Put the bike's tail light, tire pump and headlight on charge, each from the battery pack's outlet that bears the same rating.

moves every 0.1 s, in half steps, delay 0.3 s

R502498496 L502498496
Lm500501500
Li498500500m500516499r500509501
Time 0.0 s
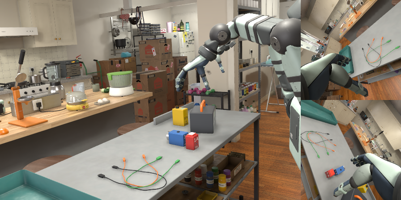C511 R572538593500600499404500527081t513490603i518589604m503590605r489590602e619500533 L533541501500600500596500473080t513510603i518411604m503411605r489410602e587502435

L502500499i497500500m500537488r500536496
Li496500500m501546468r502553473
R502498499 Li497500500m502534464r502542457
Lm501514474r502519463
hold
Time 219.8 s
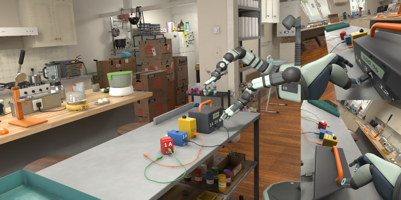C511 R594587714502596474400500492029t513511604i513568606m505537562r491534556e660529777 L603621669455578543566497575024t512486604i513436605m505463562r492466555e686554627

R549494585496486498500 L534502411e557510432
R548494584496486498500 L533502419500500503500
R548492584495486496500 L528500430
R551492584495486496500 L525500445
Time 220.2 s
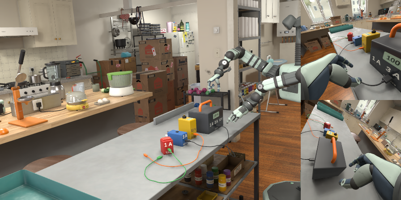C511 R605586732505595470402500482029t512511604i513568606m505537562r491534556e669532801 L611621650452577542566500575023t512485605i513436605m505463562r492466555e697554612

R551494584493486497500 L516500464
R546496580496486498500 L509498481
R540496569496488498500 L504500492
R532496554496490498500
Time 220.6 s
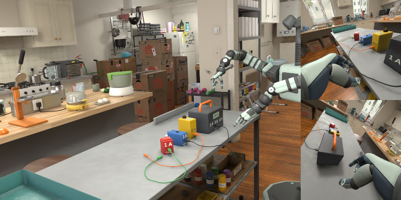C511 R614584748509594467404500473029t512511604i513568606m505537562r491534556e681541820 L615621640452577542566500575023t512485605i513436605m505463562r492466555e707555604

R522496534499494498500e513530518
R513496518e502516506
R506498505502498499500
hold
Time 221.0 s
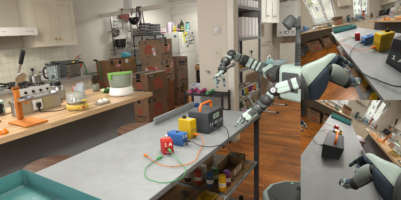C511 R621584761512593465406499465029t512511604i513568606m505537562r491534556e688551829 L615621639452577542566500575023t512485605i513436605m505463562r492466555e708555603

R503498498500500500500
hold
L503498500
hold
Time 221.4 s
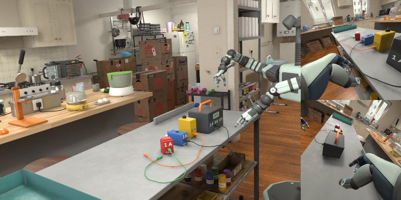C511 R622584761513593465406500465029t512511604i513568606m505537562r491534556e688552829 L615622639452577542566500575023t512485605i513436605m505463562r492466555e708555603

hold
L504496499
R503498498 L506496498
hold
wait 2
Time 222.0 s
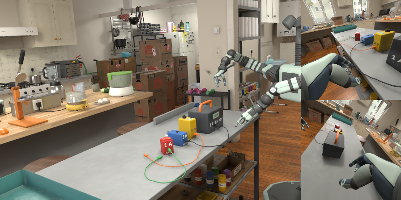C511 R622584761513593465406500465029t512511604i513568606m505537562r491534556e688552829 L615621639452577542566500575023t512485605i513436605m505463562r492466555e708555603

B501501500
B503504498
B507508495
B511514492
B516520490
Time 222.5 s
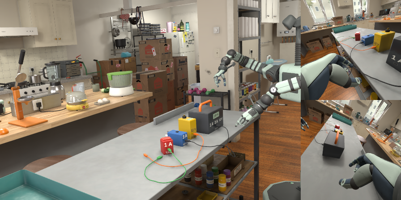C511 R622584761513593465406500465029t512511604i513568606m505537562r491534556e688551829 L615621639452577542566500575023t512485605i513436605m505463562r492466555e707555602

B520524488
B524528485
B527533482
B531537480
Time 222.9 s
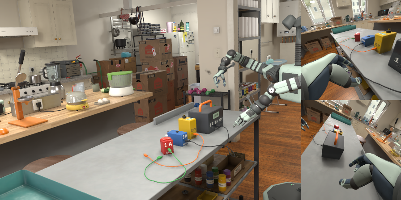C511 R619584755512593465405500468029t512511604i513568606m505537562r491534556e686551821 L608621634453577543568500573023t512485605i513436605m505463562r492466555e700555594

B534541478
B536544477
B539547475
B542549474
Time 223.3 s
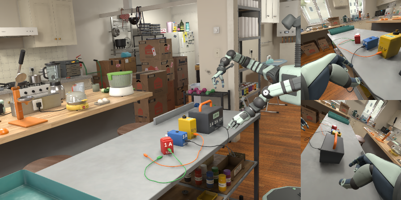C511 R613584746510593464404500473029t512511604i513568606m505537562r491534556e684551806 L597621625455577546572500569023t512485605i513436605m505463562r492466555e683555579

B544551472
B545553471
B546554471
B547554471
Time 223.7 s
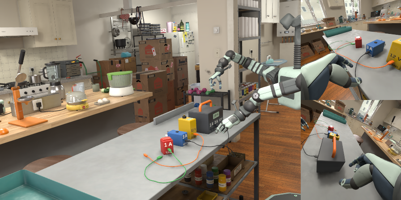C511 R604584731507593463402500480029t512511604i513568606m505537562r491534556e679551786 L578621612459577549577500564023t512485605i513436605m505463562r492466555e660555560

B547555470
B546555470
B546554471
B545553472
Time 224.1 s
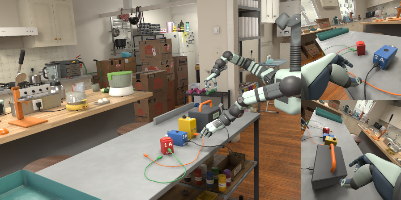C511 R592584716504593463401500489029t512511604i513568606m505537562r491534556e672551764 L555621600464577553583500556023t512485605i513436605m505463562r492466555e632555540

B543551472
B542549473
B540547475
B537544477
